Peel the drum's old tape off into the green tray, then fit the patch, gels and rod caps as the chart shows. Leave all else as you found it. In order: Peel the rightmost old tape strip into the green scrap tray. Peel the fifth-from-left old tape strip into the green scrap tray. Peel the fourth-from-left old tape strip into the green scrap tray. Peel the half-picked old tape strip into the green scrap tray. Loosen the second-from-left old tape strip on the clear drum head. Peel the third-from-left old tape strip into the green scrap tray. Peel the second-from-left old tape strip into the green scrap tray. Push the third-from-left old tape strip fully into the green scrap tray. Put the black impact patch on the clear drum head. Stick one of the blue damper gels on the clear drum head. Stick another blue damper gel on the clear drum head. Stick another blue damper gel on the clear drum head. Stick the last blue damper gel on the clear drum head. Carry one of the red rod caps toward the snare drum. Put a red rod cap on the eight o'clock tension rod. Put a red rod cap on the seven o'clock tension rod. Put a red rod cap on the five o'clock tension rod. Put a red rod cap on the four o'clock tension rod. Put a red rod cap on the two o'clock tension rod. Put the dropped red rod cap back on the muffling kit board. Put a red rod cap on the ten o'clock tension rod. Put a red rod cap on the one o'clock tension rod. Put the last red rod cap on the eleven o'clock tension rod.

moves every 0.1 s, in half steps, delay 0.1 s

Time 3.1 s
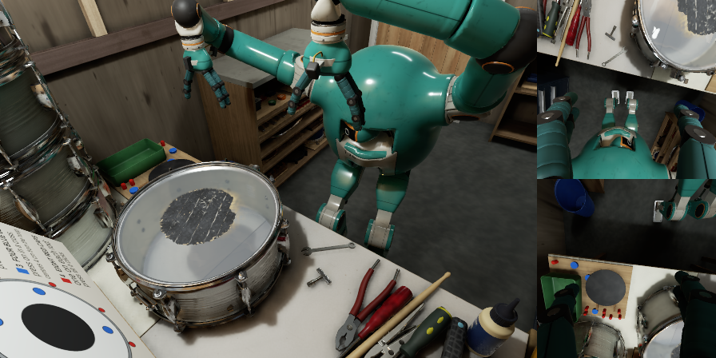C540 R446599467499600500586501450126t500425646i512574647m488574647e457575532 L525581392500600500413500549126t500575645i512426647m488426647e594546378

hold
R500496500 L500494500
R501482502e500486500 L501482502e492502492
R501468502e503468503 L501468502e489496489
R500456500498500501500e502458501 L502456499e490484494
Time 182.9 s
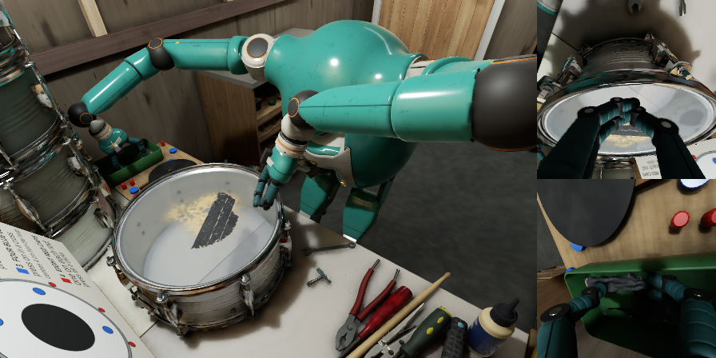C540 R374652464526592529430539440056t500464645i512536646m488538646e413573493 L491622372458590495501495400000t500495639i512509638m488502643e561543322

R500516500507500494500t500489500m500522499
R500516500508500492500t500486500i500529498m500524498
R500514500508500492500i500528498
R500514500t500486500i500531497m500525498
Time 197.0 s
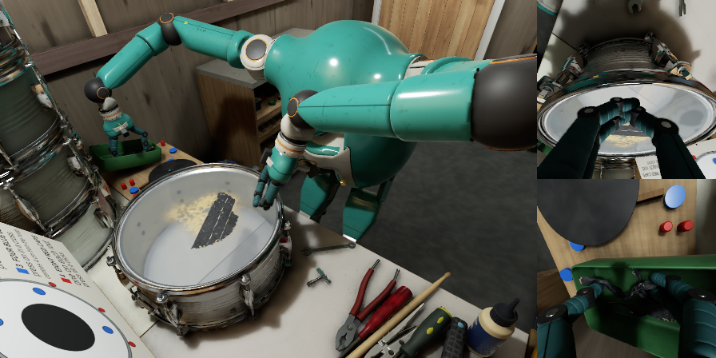C540 R375644465508599507426511433065t500458646i512541647m488541646e420559510 L491622372458591495501495400000t500495639i512509638m488502643e561543322

R499522496
R501526498499500502500
R501526496m500501500
R501522498499500502500
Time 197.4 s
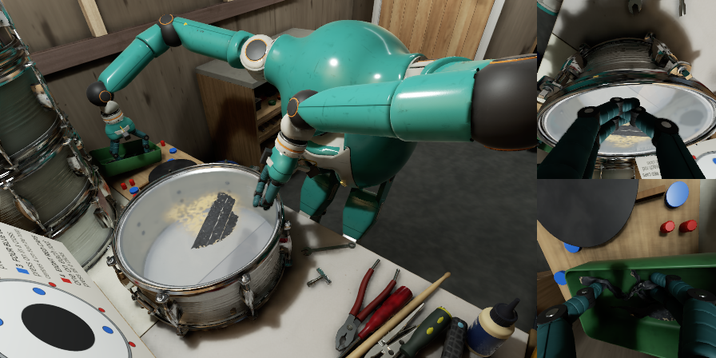C540 R375648465507600506426509433065t500458646i512541647m488541646e420560510 L491622372458591495501495400000t500495639i512509638m488502643e561543322

R501520498499500502500
R501518498497500503500
R501518498497500503500
R500514500497500505500
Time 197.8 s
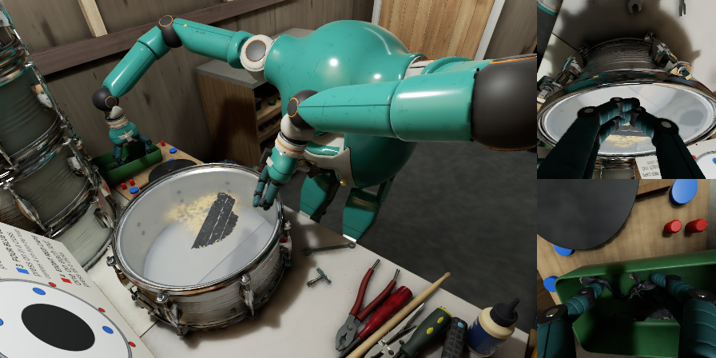C540 R376653464505600504426507433066t500458646i512541647m488541646e420561510 L491622372458591495501495400000t500495639i512509638m488502643e561543322

R500512500495500505500
R500510500493500506500
R499508498494500508500
R499504498495500505500m500500501
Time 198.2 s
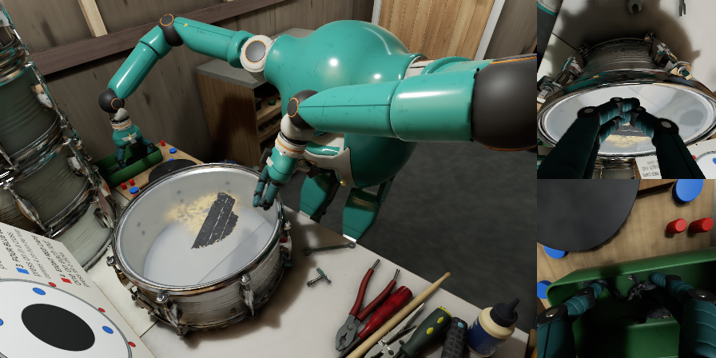C540 R376655465500600500426500433066t500458646i512541647m488541646e422559512 L491622372458591495501495400000t500495639i512509638m488502643e561543322

hold
hold
hold
hold
R498504499m500500499
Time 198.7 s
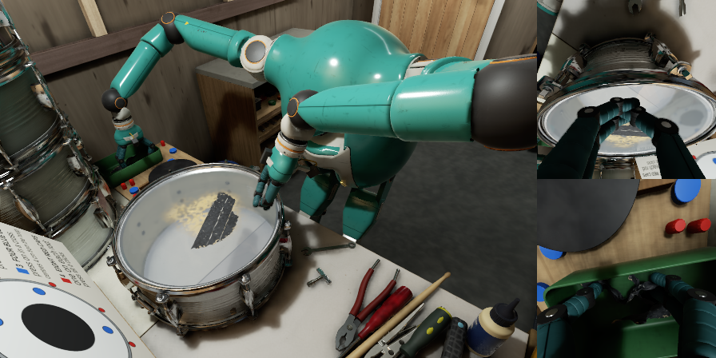C540 R376655465499600499426498433066t500458645i512541647m488541647e422559512 L491622372458591495501495400000t500495639i512509638m488502643e561543322

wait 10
Rt500499500m500500501
hold
hold
hold
hold
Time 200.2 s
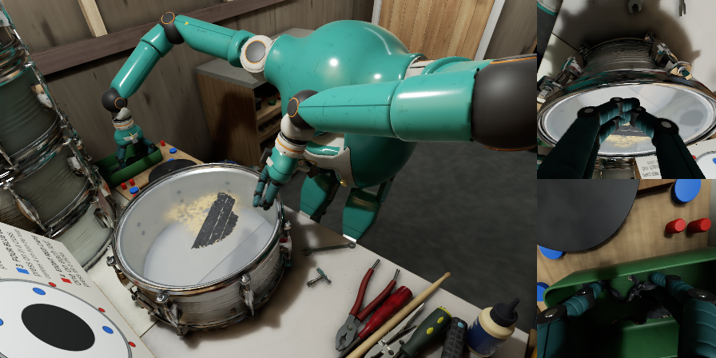C540 R376655465499600499426498433066t500457645i512541647m488541647e422559512 L491622372458591495501495400000t500495639i512509638m488502643e561543322

hold
Rm500500499
Rt500500501
hold
hold
hold
hold
hold
Rt500500499
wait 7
Rt500501501
hold
hold
hold
hold
Rm500500501
hold
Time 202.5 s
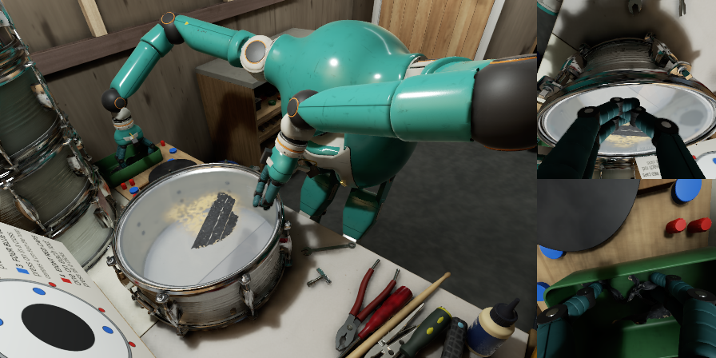C540 R376655465499600499426499433066t500458646i512541647m488541647e422559512 L491622372458591495501495400000t500495639i512509638m488502643e561543322

hold
R499504498495500505500
R499504498491500511500t500498500i500502500m500502500
R499504498491500511500t500489499i500510500m500511499
R497506497494500508500t500479499i500518500m500522499
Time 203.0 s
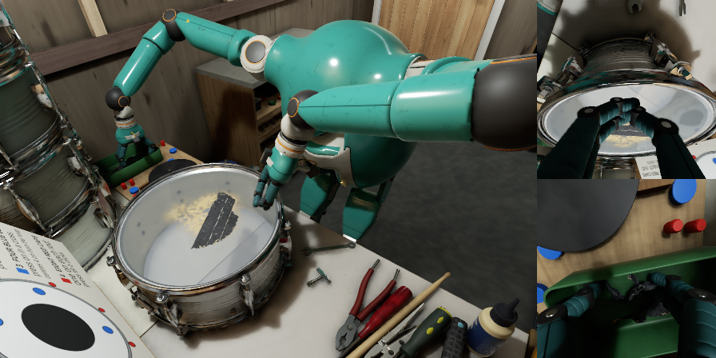C540 R376655465494600494426492433070t500456645i512543647m488543647e424557514 L491622372458591495501495400000t500495639i512509638m488502643e561543322

R495506497495502505500t500467497i500522500m500533497
R497506497495502505500t500465496i500524500m500536495
R497508497495500505500t500477496m500529492
R497508497495500505500t500490498i500510499m500519493
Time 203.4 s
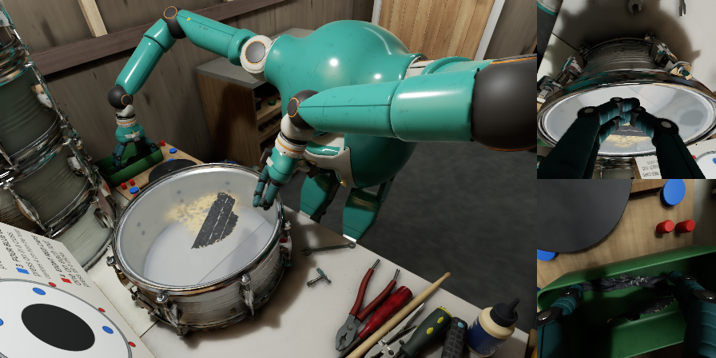C540 R376654464491599492425488434126t500425644i512569647m488578645e424556515 L491622372458591495501495400000t500495639i512509638m488502643e561543322

R495506495495502505500t500497499i500502499m500498501
R493504496493502506500t500502502m500488506
R493504496493502506500t500506503m500486506
R495504495494502508500t500509504m500491503
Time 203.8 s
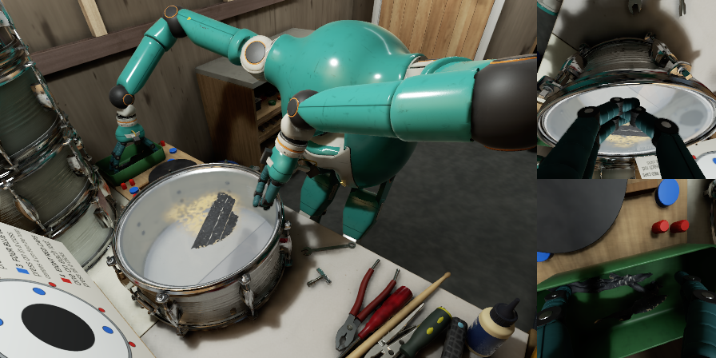C540 R375654463488599489425484436126t500416641i512573646m488579645e425555515 L491622372458591495501495400000t500495639i512509638m488502643e561543322

R495504495t500512505
R492504494493500506500t500513506
R490504492494502508500t500513506
R492504494494502508500t500513506i500500501
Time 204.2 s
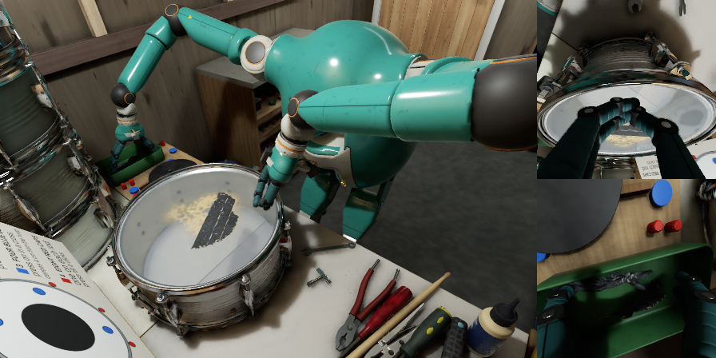C540 R374653463485598487425480437126t500421643i512573646m488573647e425554516 L491622372458591495501495400000t500495639i512509638m488502643e561543322

R492504494492502508500t500513506
R492504494492500508500t500513505
R492506494494500508500
R490506494494502508500
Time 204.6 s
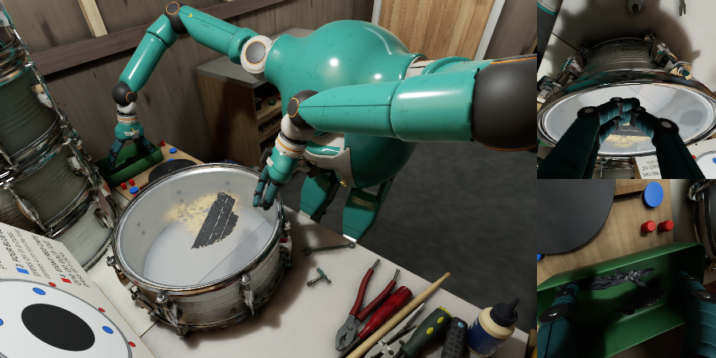C540 R373651462482597485425476438126t500426646i512573647m488573647e426553516 L491622372458591495501495400000t500495639i512509638m488502643e561543322

R490506492492502508500
R492506492492502508500
R492506494494502508500
R492504494494500508500t500506502
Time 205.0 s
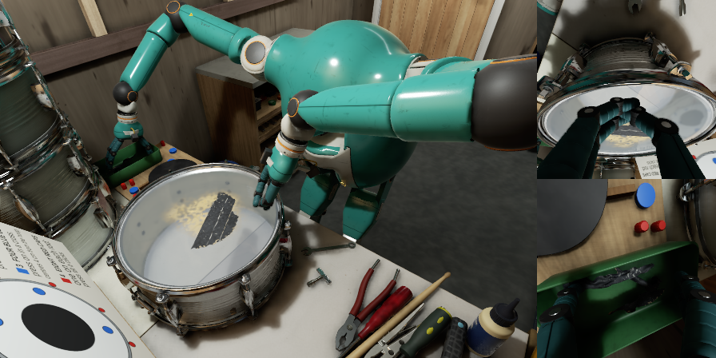C540 R372651461478596482425472440126t500429647i512573647m488573647e427552517 L491622372458591495501495400000t500495639i512509638m488502643e561543322

R492504494492500508500t500505501
R493504496492502508500
R493504498496502507500t500503500
Rt500502500
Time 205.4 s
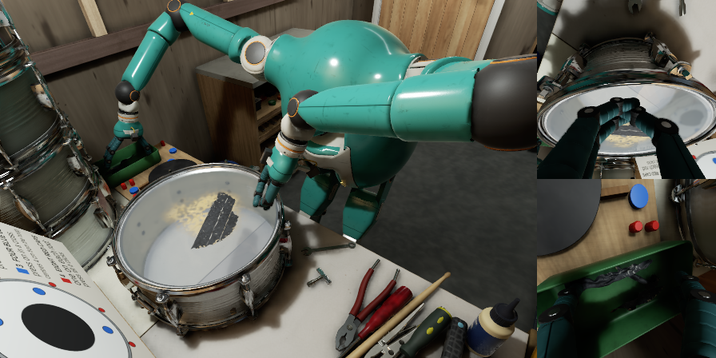C540 R371650461475595480426468441126t500430647i512573647m488573647e427551517 L491622372458591495501495400000t500495639i512509638m488502643e561543322

Rt500501500
Rt500501500
Rt500500501
Rt500500501
Rt500499500
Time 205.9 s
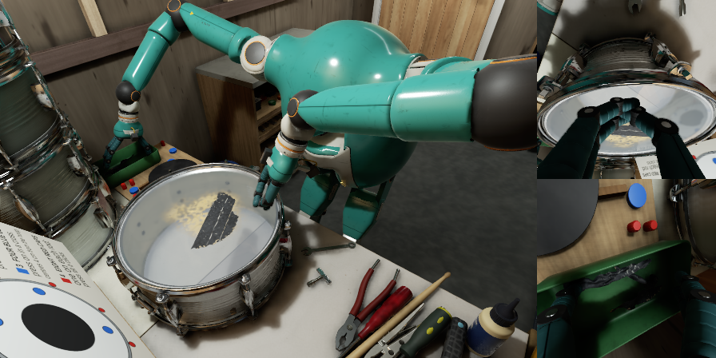C540 R371650461474594479426467442126t500429646i512573647m488573647e428551518 L491622372458591495501495400000t500495639i512509638m488502643e561543322

hold
R496502499t500499499
R493494498t500500499m500498500
R493492496t500508500i500491500m500490500
R495496497498502501500t500511500i500489500m500488500
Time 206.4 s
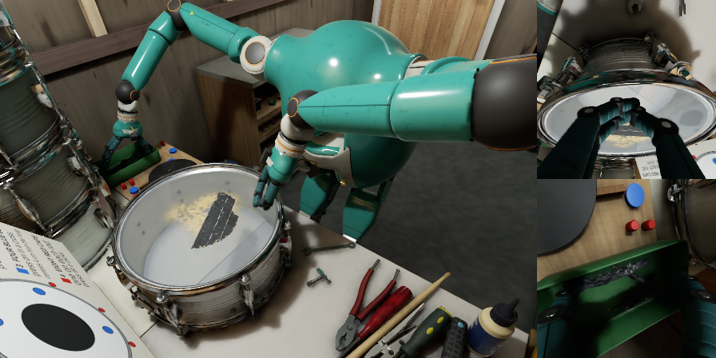C540 R370649461473594479426466442126t500428646i512573647m488571647e428551518 L491622372458591495501495400000t500495639i512509638m488502643e561543322

R499502498t500510499i500490499m500489499
R500504500500502500500t500507499i500491499m500489499
R501504502502502499500t500505500i500490500m500488500
R501504502t500505500i500489500m500487500
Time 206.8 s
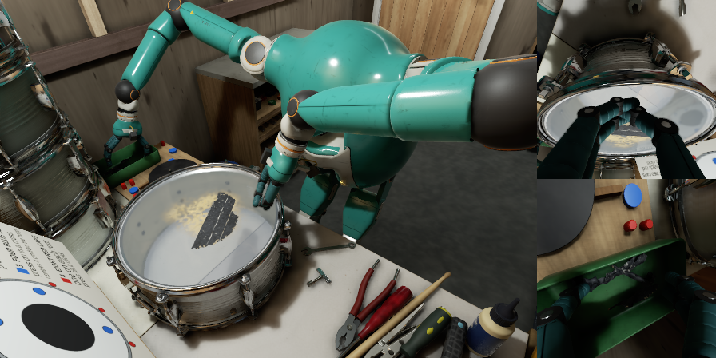C540 R370649461473594479425466443097t500441646i512557647m488554646e428550518 L491622372458591495501495400000t500495639i512509638m488502643e561543322

R502504499t500506500i500488500m500487500
R502504499500502500500t500507500i500489500m500488500
R501504502t500508500i500489500m500488500
R501504502t500509500i500488500m500488500
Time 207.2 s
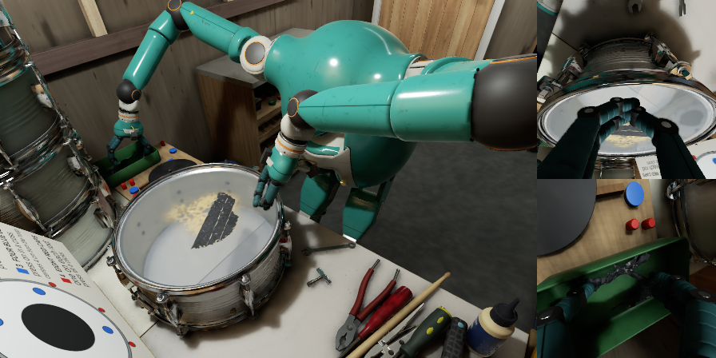C540 R371649461473594480425466444078t500448646i512545647m488541646e428550518 L491622372458591495501495400000t500495639i512509638m488502643e561543322

R502504499501502498500t500509500i500488500m500488500
R502504499t500509500i500488500m500488500
R500504500t500509500i500488500m500489500
R501504502t500511500i500488500m500495500
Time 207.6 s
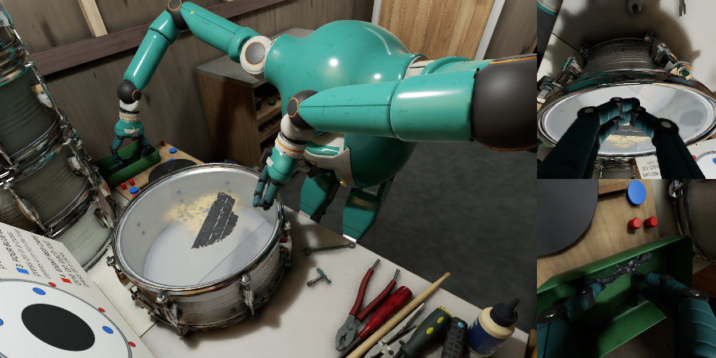C540 R371649462473594480424467444054t500458646i512531647m488527646e428550518 L491622372458591495501495400000t500495639i512509638m488502643e561543322

R502504501500502500500t500512500i500494500m500496500
R502504499t500512500i500495500
R500504500502502499500t500509500i500499500m500499500
R500504500t500509497i500490497m500492498
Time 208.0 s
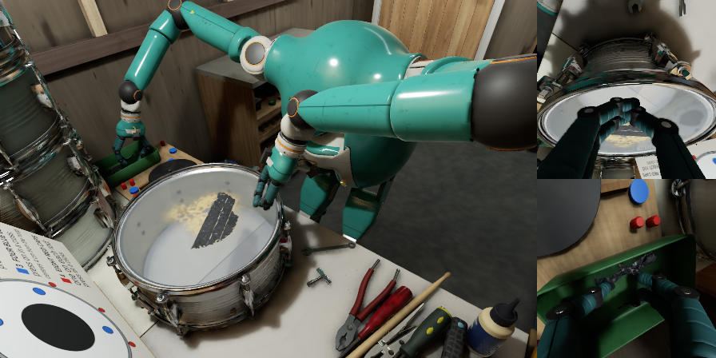C540 R372650463473594481423467445032t500473646i512522647m488521646e428550518 L491622372458591495501495400000t500495639i512509638m488502643e561543322

R502504499t500505500i500499500m500499500
R502504499500502500500t500508498i500494499m500495499
R501502502t500499501i500503501m500503501
R501502502t500499501
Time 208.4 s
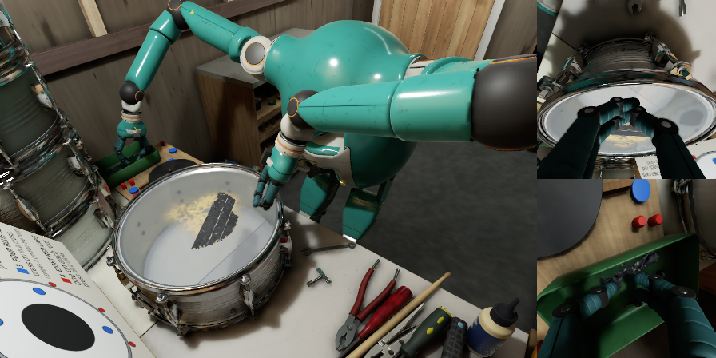C540 R372650463473594481422467446021t500480645i512517646m488518646e429550518 L491622372458591495501495400000t500495639i512509638m488502643e561543322

R502504499t500498501
R502504499501502498500
R502504501i500501500
R500504500500502500500
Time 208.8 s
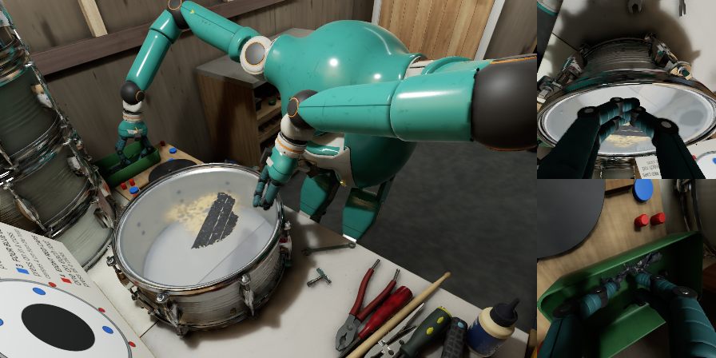C540 R373651464474595482422468447026t500477645i512520646m488520646e429550518 L491622372458591495501495400000t500495639i512509638m488502643e561543322

R500504500
R502504499
R502504501501502498500
R502504501
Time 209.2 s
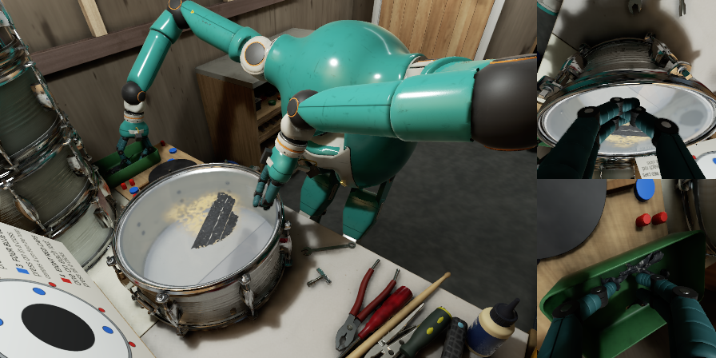C540 R374651464473595482421468447026t500477645i512521646m488520646e429549518 L491622372458591495501495400000t500495639i512509638m488502643e561543322

hold
R502504499500502500500
R502504501
hold
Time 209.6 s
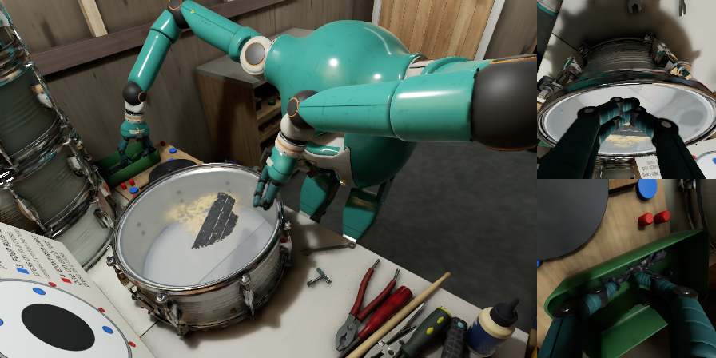C540 R375652465474595483420468449026t500478645i512521646m488520646e429549518 L491622372458591495501495400000t500495639i512509638m488502643e561543322

R500502500502502499500
R502504499
R502504499
hold
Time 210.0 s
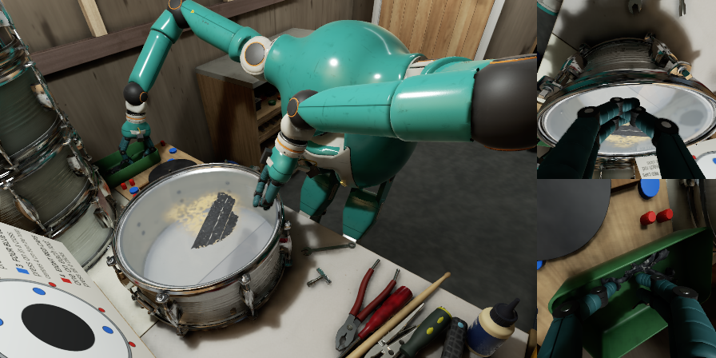C540 R375652465474595483420469449026t500478645i512521646m488520646e429549519 L491622372458591495501495400000t500495639i512509638m488502643e561543322

R500502500500502500500
hold
hold
R496502499503500497500t500499500i500502500m500502500
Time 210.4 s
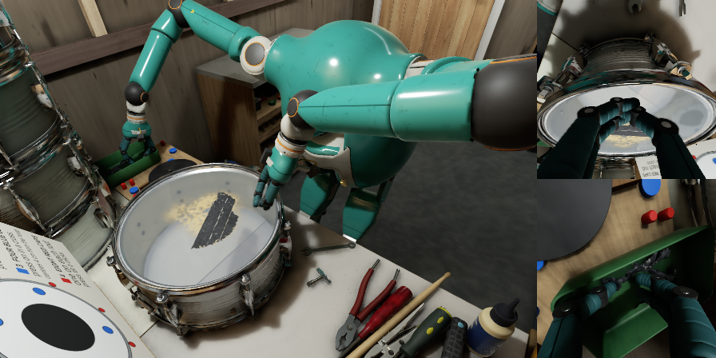C540 R375652466473595484419469450026t500478645i512521646m488520646e429549519 L491622372458591495501495400000t500495639i512509638m488502643e561543322

R494502500505500496500t500490500i500511500m500511500
R491500498505500496500t500487500i500513500m500513500
R491500498505500496500
R491502498507500496500
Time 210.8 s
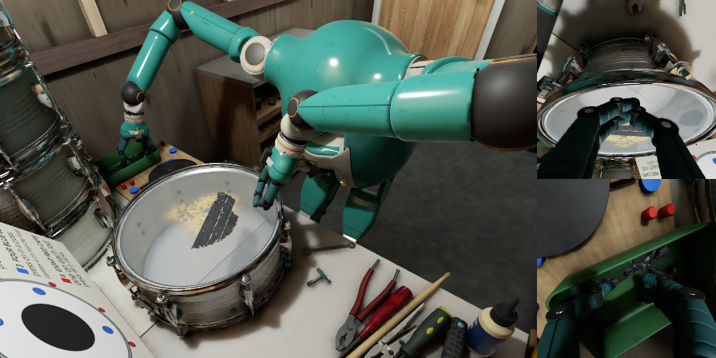C540 R374652466476596487419473449048t500467646i512532647m488532647e428550518 L491622372458591495501495400000t500495639i512509638m488502643e561543322

R489502499507500496500t500497500
R489500499505500496500
R489500499505500496500
R489502499507500496500
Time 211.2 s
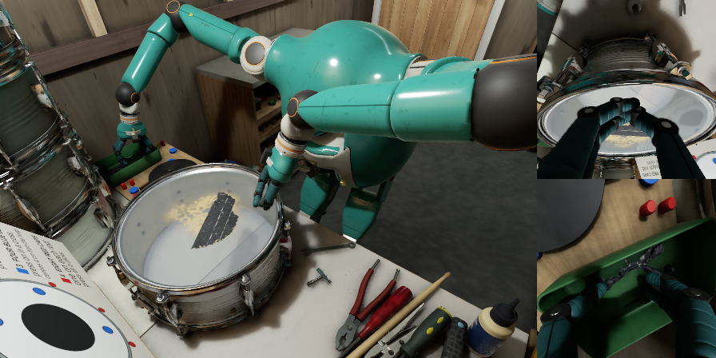C540 R372652467478597491418477448052t500464645i512534647m488534647e427552517 L491622372458591495501495400000t500495639i512509638m488502643e561543322

R489502499507500496500
R492502500505500496500t500501500
R494504502507502494500
R494506500512502484500
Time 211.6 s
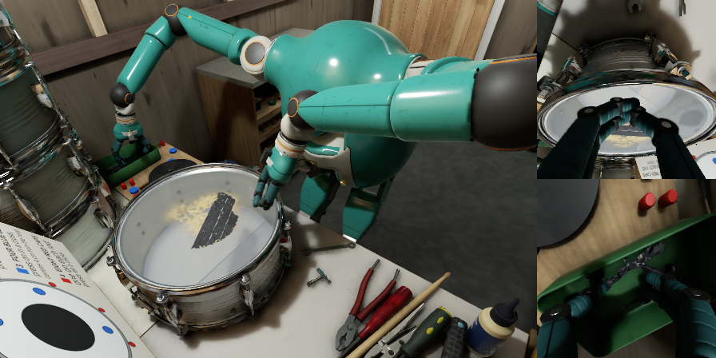C540 R371652467481598495417482447052t500464645i512534647m488534647e425554516 L491622372458591495501495400000t500495639i512509638m488502643e561543322

R495508495516502475500
R496510493517502472500
R496510495516502477500
R497510497512502482500
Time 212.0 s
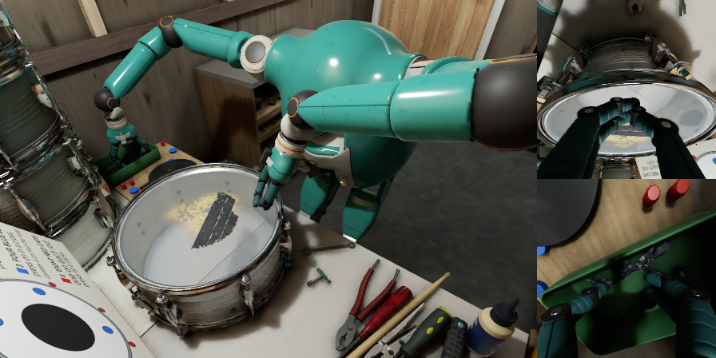C540 R370654467499600507415502447052t500465645i512534646m488534647e420561511 L491622372458591495501495400000t500495639i512509638m488502643e561543322

R499510496508500490500
R499510498
Rt500498500i500501500m500502500
R498508501501494498500
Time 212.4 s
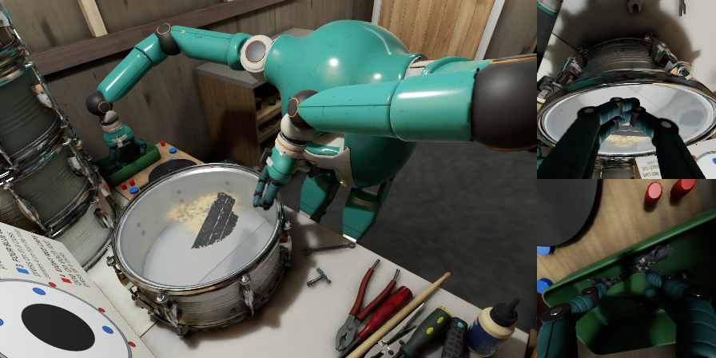C540 R370654467505599511415510448052t500465645i512535646m488534646e418566507 L491622372458591495501495400000t500495639i512509638m488502643e561543322

R497508503501488498500t500497500i500503501m500504500
R499508504501484498500
R499508504504482499500t500497500i500505501m500505500
R497508505504484499500i500505501
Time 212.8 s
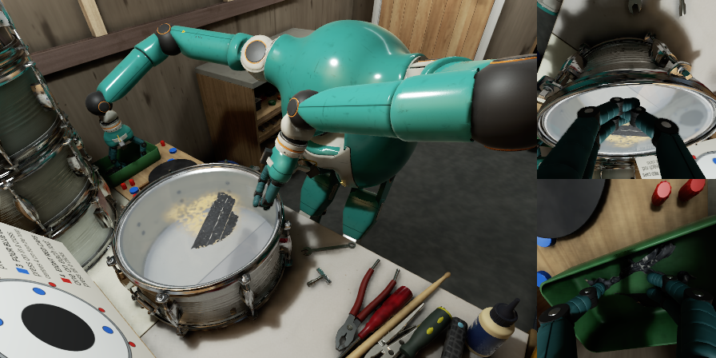C540 R370654467504599511421510440057t500462645i512536646m488536646e418566507 L491622372458591495501495400000t500495639i512509638m488502643e561543322

R497508505503484497500t500497500i500506501m500505500
R497508505503484497500i500506501
R497508505503482497500t500496500i500507501m500506500
R497508505504482499500i500507501e498496494
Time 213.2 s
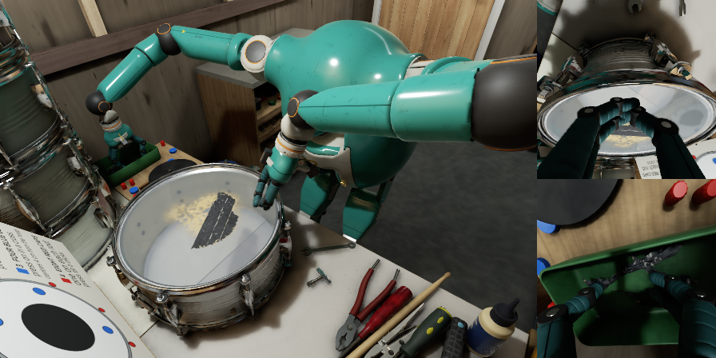C540 R369654468504599513428512431063t500460645i512539646m488540646e418566507 L491622372458591495501495400000t500495639i512509638m488502643e561543322

R497508505504484499500t500495500i500509501m500505500
R497506505503484497500t500496500m500501500
R495508505503484497500t500495500i500510501m500501500
R495508504504482499500t500494500
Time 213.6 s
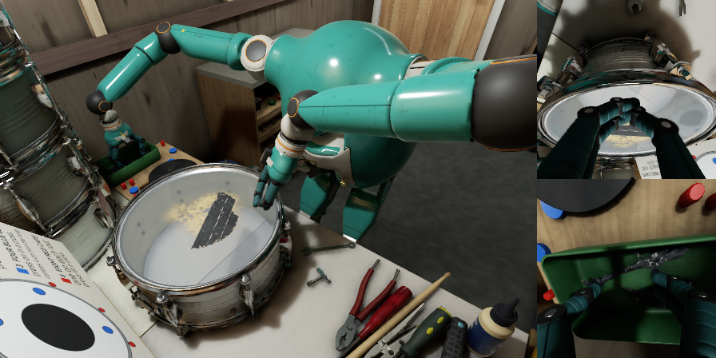C540 R369654470503599514438513423070t500457645i512543647m488544646e418565507 L491622372458591495501495400000t500495639i512509638m488502643e561543322

R495508505504482499500t500493500i500511500m500502500
R495508505504484499500t500492500i500511500
R495508505504484499500t500490500i500512500m500503500
R495506505504482499500t500490500i500513500
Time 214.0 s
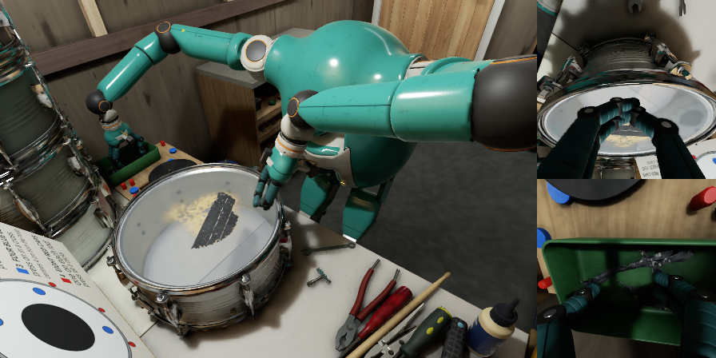C540 R368654470501599515447513416074t500454646i512545647m488546646e418565507 L491622372458591495501495400000t500495639i512509638m488502643e561543322

R495506505506484498500t500492499i500513500m500502500
R496508501504490499500t500494499
Rt500497499
hold
